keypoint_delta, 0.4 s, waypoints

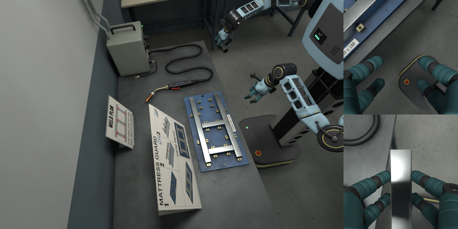R 263 738 1017, -12 94 33, 94 0 33, 24, tips 19 -20 130, 19 20 130, -19 20 131, -19 -20 130. L 360 756 581, -28 94 20, 59 0 81, 47, tips 18 32 131, 19 -32 131, -19 -32 131, -19 32 131. Base. Camera 1668, -8 84 54, 100 9 0

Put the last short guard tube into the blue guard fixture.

R467507358480497468436499483t500512496i500480492m500479491r500520492 L500500500503500504498500496i500500500m500499500r500501500 B500500500
